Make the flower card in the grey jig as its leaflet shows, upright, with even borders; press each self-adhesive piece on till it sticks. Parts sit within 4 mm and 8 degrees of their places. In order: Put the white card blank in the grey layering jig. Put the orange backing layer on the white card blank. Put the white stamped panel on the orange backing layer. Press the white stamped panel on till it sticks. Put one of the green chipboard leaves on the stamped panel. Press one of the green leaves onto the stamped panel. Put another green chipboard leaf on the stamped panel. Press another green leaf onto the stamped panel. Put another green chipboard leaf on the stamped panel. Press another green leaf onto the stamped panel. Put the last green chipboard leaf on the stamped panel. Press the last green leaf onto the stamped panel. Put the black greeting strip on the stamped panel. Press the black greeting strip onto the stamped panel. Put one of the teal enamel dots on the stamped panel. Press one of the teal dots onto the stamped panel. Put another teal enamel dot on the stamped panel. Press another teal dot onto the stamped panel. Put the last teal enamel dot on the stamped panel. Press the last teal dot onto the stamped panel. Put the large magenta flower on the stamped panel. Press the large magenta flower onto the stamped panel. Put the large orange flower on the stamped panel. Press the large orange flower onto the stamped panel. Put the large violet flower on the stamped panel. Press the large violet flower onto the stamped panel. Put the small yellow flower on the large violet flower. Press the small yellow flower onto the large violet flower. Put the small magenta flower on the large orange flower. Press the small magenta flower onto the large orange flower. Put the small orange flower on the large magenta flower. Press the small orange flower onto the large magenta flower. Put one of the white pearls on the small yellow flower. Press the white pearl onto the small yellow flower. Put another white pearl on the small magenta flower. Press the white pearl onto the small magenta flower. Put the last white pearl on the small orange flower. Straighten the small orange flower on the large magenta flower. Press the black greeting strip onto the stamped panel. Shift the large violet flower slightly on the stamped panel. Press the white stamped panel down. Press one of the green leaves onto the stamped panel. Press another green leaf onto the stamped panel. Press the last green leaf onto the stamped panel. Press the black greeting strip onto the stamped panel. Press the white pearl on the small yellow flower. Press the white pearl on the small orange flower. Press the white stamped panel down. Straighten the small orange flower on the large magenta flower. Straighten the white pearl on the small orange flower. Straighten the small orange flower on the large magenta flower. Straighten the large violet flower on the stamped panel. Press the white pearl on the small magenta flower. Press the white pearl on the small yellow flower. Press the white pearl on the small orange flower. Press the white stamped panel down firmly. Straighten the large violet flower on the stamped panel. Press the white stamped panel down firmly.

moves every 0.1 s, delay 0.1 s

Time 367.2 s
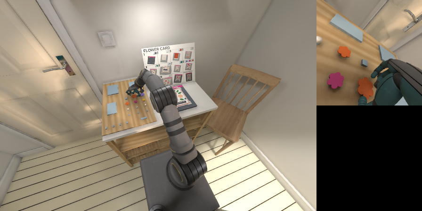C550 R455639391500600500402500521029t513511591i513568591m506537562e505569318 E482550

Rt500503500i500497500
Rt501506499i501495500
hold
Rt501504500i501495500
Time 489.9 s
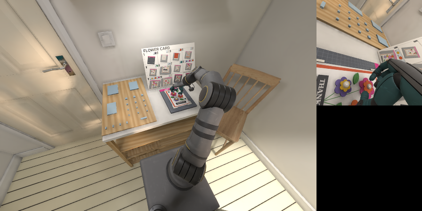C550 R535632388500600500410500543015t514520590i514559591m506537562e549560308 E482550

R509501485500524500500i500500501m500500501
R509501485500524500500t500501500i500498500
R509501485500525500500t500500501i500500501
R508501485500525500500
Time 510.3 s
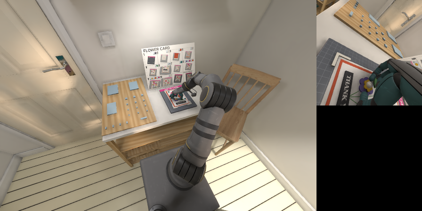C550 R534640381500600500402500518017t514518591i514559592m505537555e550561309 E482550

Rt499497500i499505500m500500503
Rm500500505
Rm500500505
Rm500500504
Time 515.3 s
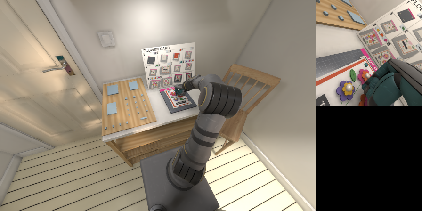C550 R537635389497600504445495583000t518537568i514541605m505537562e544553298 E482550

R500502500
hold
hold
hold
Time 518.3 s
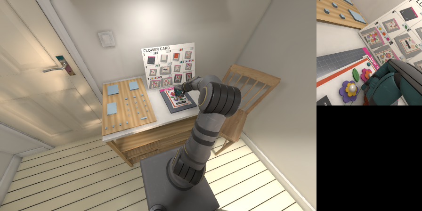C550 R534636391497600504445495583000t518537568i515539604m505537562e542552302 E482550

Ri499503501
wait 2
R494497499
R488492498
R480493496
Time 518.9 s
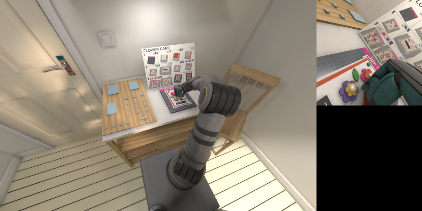C550 R534636391497600504445495583000t518537568i514540605m505537562e542552302 E482550

R478497496i500499500
R483503497
R490506498
R496505500
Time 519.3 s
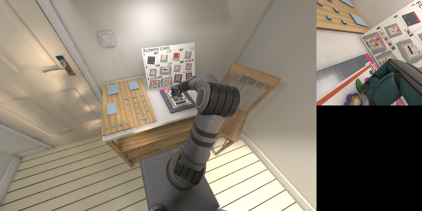C550 R530636387497600504445495583000t518537568i514541605m505537562e541552298 E482550

hold
hold
hold
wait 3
R500493500
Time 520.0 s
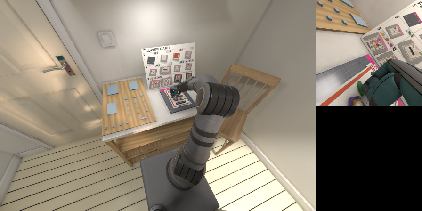C550 R529636388497600505445495583000t518537568i515540604m505537562e541552298 E482550

R502484504
R511483517
R521488530
R528495540
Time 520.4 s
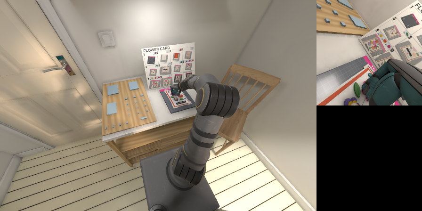C550 R528632391497600504445495583000t518537568i514540605m505537562e539551300 E482550

R530500543
R524507534
R516515522
R508516511
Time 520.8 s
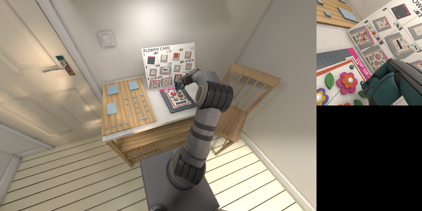C550 R538632401497600504445495583000t518537568i514540605m505537562e545558307 E482550

R504514505
R501508502
hold
hold
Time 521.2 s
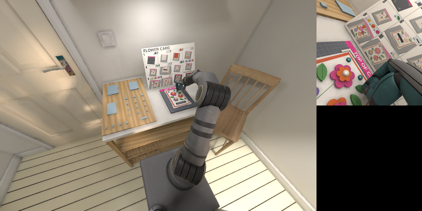C550 R540636404497600504445495583000t518537568i515540604m505537562e546561310 E482550

hold
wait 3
R506499493
R510496488i500502501
R513497485
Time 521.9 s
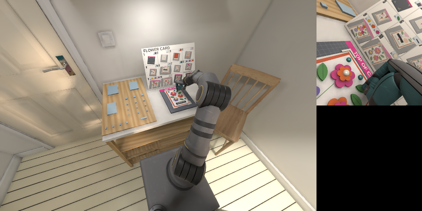C550 R539635406497600504445495583000t518537568i514541605m505537562e545560313 E482550

R510500487
R507503491i500499500
R503505495
R501504498
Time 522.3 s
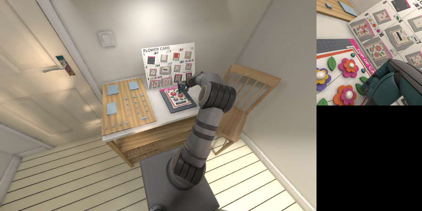C550 R544636399497600504445495583000t518537568i515541605m505537562e548559307 E482550

hold
hold
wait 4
R500492499
R501484496
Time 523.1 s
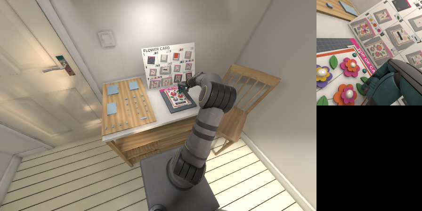C550 R544637399497600504445495583000t518537568i515540605m505537562e548559307 E482550

R502482483
R503487468
R503494456
R503500453
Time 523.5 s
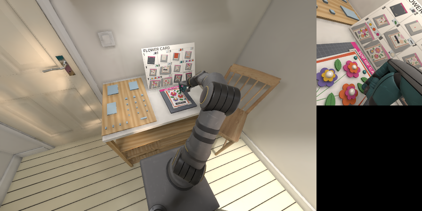C550 R544632393497600505445495583000t518537568i514541605m505537562e546556302 E482550

R503508464
R502514478
R501516491
R500513497
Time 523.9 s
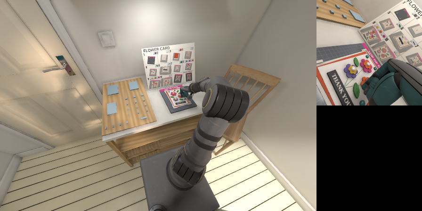C550 R543634385497600505445495583000t518537568i514541605m505537562e543550297 E482550

R500508499
hold
hold
hold
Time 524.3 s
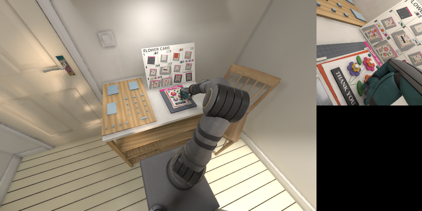C550 R545636382497600505445495583000t518537568i514540605m505537562e545551295 E482550

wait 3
R497499491
R495496482
R493497477
R494500478i500499500
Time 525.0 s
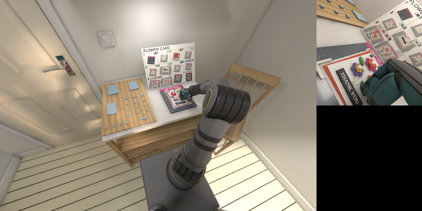C550 R544636378497600504445495583000t518537568i514541605m505537562e544550293 E482550

R496504485
R498505492
R499504497
hold
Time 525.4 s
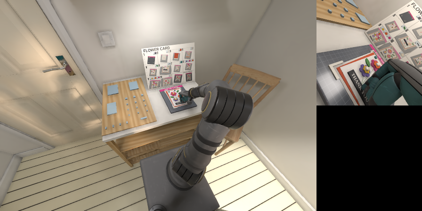C550 R543636374497600505445495583000t518537568i515540604m505537562e542549289 E482550

Ri500501500
hold
hold
Ri500501500
hold
Ri500501500
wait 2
R500494500
R499487503500501500500
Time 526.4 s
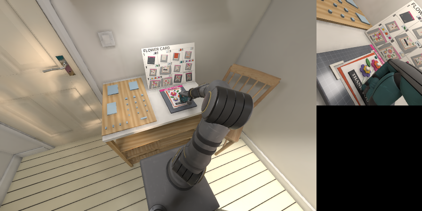C550 R543636374497600504445495583000t518537568i515539604m505537562e542548289 E482550

R497484516500507500500i500501500
R495486531500513500500i500501500
R493492544500518500500i500501500
R492496551500521500500i499500500
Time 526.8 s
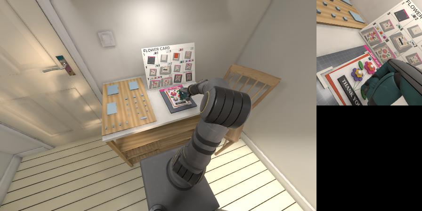C550 R540632381498600504452495587000t518536568i515538604m505537562e539548292 E482550

R491498555501522500500i499500500
R491499556501523500500i500501501
R491502553501522500500i500502501
R492505547501520500500i500502501
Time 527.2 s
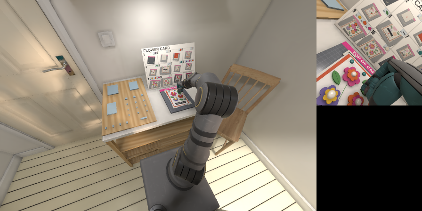C550 R540632393498600504471496595000t518536568i515538604m505537562e540552298 E482550

R494511533501514500500
R497514519
R499513509
hold
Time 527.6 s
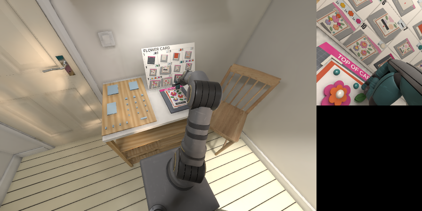C550 R538635405499600504488495599000t518537568i515540605m505537562e537556307 E482550

hold
R500501500
hold
hold
R500500500
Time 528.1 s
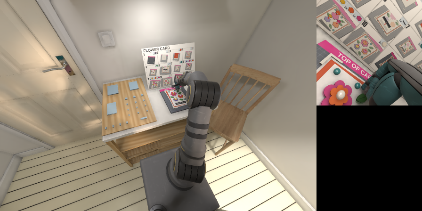C550 R538637406499600505488495599000t518537568i515540605m505537562e537557308 E482550

R499500500
R498500499
hold
R498500499
hold
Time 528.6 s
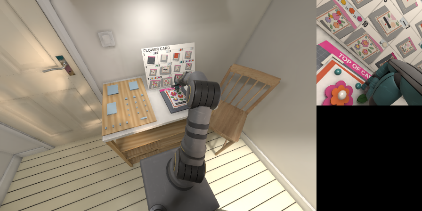C550 R538637406499600505488495599000t518537568i515540605m505537562e536557308 E482550

hold
R499500500
hold
hold
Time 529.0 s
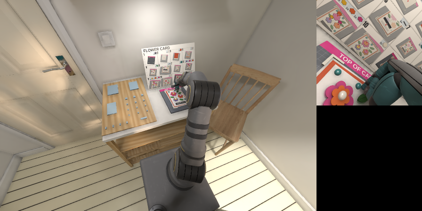C550 R537637405499600505488495599000t518537568i515540605m505537562e536557307 E482550

hold
hold
R501499499500505500500
R502499498500509500500
R502499497500514499500
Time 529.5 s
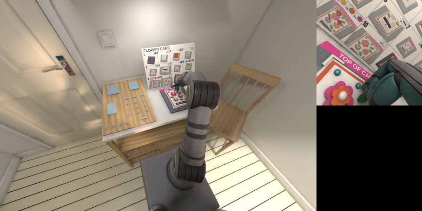C550 R537637405499600505491495599000t518537568i515540605m505537562e536557307 E482550

R501500496500517499500
R500500496500519500500
R500499496500519500500
R500499496500519500500
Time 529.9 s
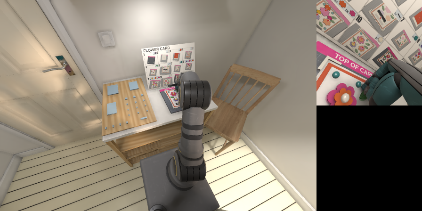C550 R538637404500600505506495600000t518537568i515540605m505537562e529556306 E482550

R499499497500519499500
R499499498500514499500
R498499500
hold
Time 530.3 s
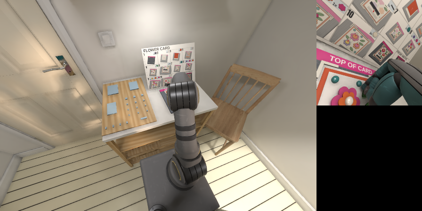C550 R535636406501600505527495596000t518537568i515540605m505537562e519555308 E482550

R498500502
R498500502
R497500502
R498500501
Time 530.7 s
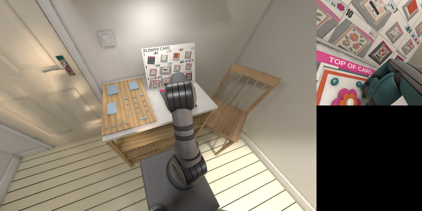C550 R535636406502600504528495596000t518537568i515540605m505537562e517556309 E482550

hold
hold
R502492499
R506486497500498500500
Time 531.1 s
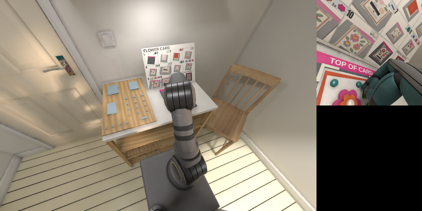C550 R534636406502600505528495596000t518537568i515540605m505537562e517556309 E482550

R512484489500492501500
R517489480500485501500
R521493472500479501500
R522496468500476500500
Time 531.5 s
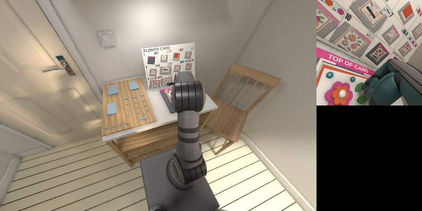C550 R538632402501600504519496598000t518537568i515540605m505537562e522553305 E482550

R522496467500474500500
R522497467500474500500
R522498467501474500500
R522499467501474500500
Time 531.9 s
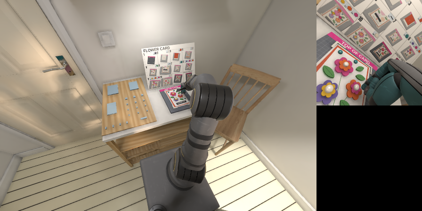C550 R547632389500600504492496600000t518537568i515540605m505537562e535550295 E482550

R521501468501474500500
R519505471500476500500
R514511480500483500500
R508516488500490500500
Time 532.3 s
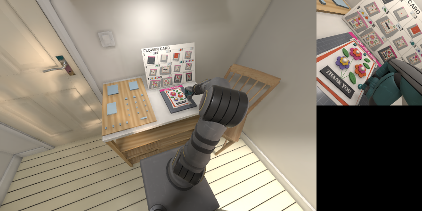C550 R553632380499600505469495595000t518537568i515540605m505537562e540549290 E482550

R504514495
hold
hold
hold
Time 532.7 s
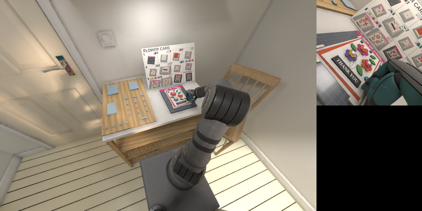C550 R555637377498600505460495592000t518537568i515540605m505537562e543549291 E482550

hold
R499500500
R497500500
hold
R496500500
R496500500
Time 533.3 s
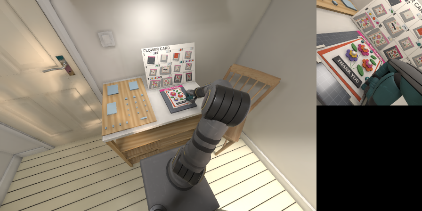C550 R554637377498600505461495592000t518537568i515540605m505537562e543549291 E482550

R496500500
hold
hold
hold
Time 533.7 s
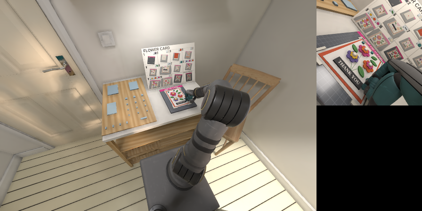C550 R553637377498600505461495592000t518537568i515540604m505537562e542549291 E482550

R499500500i499501500
R498500500
hold
hold
R499500500
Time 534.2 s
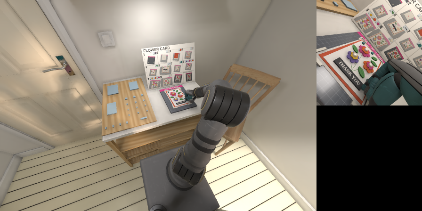C550 R553637377498600505461495592000t518537568i515539604m505537562e542549291 E482550

hold
Ri499503501
hold
R499500500500499501500i499503501
R501499501500495501500i499503501
R502497501500491500500
R502497501500491500500
R502498501
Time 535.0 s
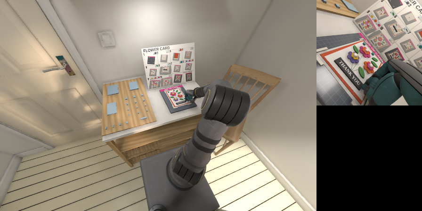C550 R553637377497600505458495591000t518537568i514540605m505537562e543549291 E482550

Ri500499500
hold
hold
R500492501i500499500
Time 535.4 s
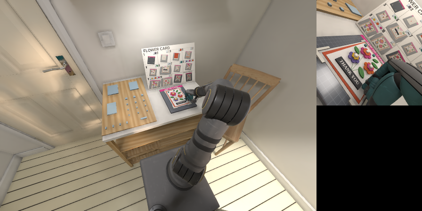C550 R553636377497600505452494588000t518537568i514541605m505537562e543550292 E482550

R498485501
R488484503
R475490506
R465495508
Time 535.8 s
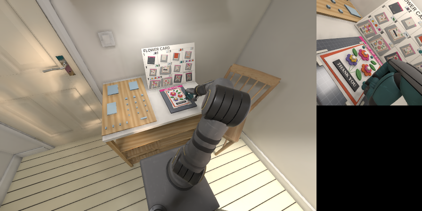C550 R552633377497600505452494588000t518537568i515540604m505537562e542549291 E482550

R460499509
R460500509
R463502508
R473504506
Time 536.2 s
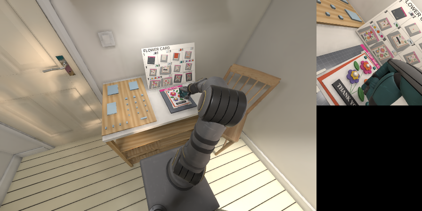C550 R541632380497600505452495588000t518537568i515539604m505537562e539549290 E482550

R485505503
R494506502
R498505501
R500504501
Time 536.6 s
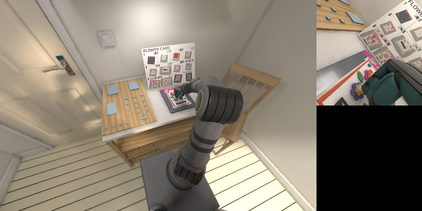C550 R533632384497600505452495588000t518537568i515539604m505537562e536548294 E482550

R500502500
hold
hold
hold
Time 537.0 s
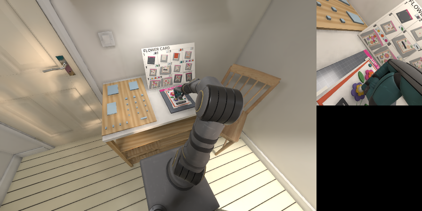C550 R532633384497600505452494588000t518537568i515539604m505537562e536548294 E482550

Ri500502501
hold
hold
hold
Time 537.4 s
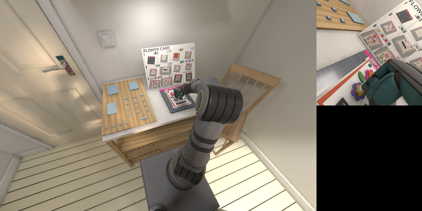C550 R532633384497600505452494588000t518537568i515540605m505537562e536548294 E482550

hold
R500503500
R501504500
Ri499501500
hold
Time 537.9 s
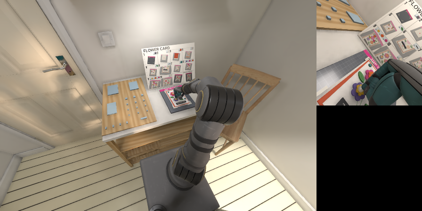C550 R532633384497600505452494588000t518537568i515541605m505537562e537548294 E482550

Ri499500500
Ri499502501
hold
Ri500499500
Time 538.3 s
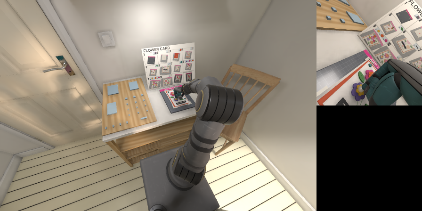C550 R532633384497600505452494588000t518537568i514541605m505537562e537548294 E482550

hold
hold
R500501500
R500499500
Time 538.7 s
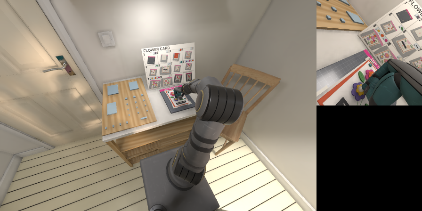C550 R532633384497600505452494588000t518537568i514541605m505537562e537548294 E482550

R500496500
R501495500
R501495500i500499500
hold
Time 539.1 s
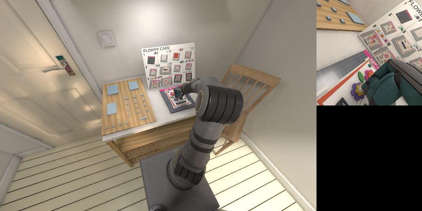C550 R534633381497600505452495588000t518537568i514540605m505537562e538549291 E482550

hold
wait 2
R500499501
R500499503
R498499515
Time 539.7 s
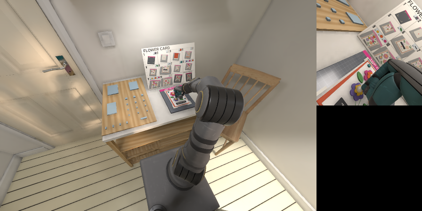C550 R535632381497600505452495588000t518537568i515539604m505537562e538548291 E482550

R497500527
R496503534
R496507533
R498508524
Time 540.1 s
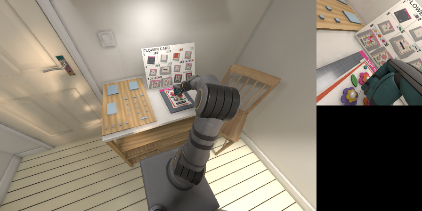C550 R534632387497600504452495588000t518537568i515539604m505537562e539550296 E482550

R498507514
R500507506
R500506502
hold
